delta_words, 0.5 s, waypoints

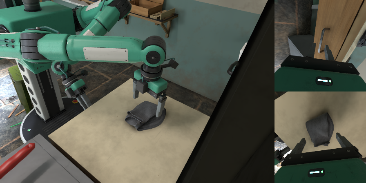R 63 449 488, 0 100 0, 67 0 -75, 109. L -186 591 602, 56 72 -41, 58 -69 -43, 32. Base. Camera 1399, 4 63 78, 100 -6 0

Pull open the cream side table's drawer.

R right 10 down 57 near 2 ccw 2 L right 25 down 33 near 20 tipaway 0 B500500500
